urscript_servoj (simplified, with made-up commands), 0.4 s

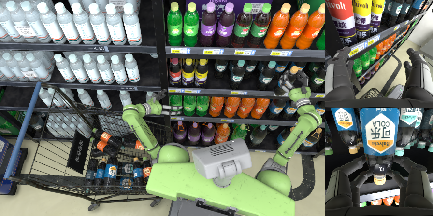R joints 22 -1 70 77 72 -78 -93, 656 -246 1268, 93 37 0, -37 93 0, 55, tips 19 -33 146, 18 38 146, -18 23 146, -18 -19 145. L joints 53 -29 91 70 132 -142 104, 450 307 1113, 67 -63 -39, -62 -76 17, 126, tips 18 73 147, 18 -73 147, -18 -73 147, -18 73 147. Torso joints 644. Base. Camera -250 86 2432, 43 17 -88, 27 -96 -5
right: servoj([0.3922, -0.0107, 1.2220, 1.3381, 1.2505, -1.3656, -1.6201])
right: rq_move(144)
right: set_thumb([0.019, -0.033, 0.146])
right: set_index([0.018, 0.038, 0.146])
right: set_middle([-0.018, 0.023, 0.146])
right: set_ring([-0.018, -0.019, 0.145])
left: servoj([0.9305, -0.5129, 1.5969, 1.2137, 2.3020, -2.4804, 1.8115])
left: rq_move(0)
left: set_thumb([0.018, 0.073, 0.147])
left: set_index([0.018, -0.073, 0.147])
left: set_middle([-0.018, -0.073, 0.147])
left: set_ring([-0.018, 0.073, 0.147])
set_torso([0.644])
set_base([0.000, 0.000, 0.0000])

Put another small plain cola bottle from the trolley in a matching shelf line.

right: servoj([0.3148, 0.1523, 1.1224, 1.1941, 1.1602, -1.2513, -1.6905])
right: rq_move(174)
right: set_thumb([0.019, 0.004, 0.130])
right: set_index([0.019, -0.014, 0.123])
right: set_middle([-0.018, -0.022, 0.120])
right: set_ring([-0.018, 0.023, 0.120])
left: servoj([1.1462, -0.4894, 1.5724, 1.1531, 2.2099, -2.5565, 1.7874])
set_base([0.000, 0.000, -0.0003])
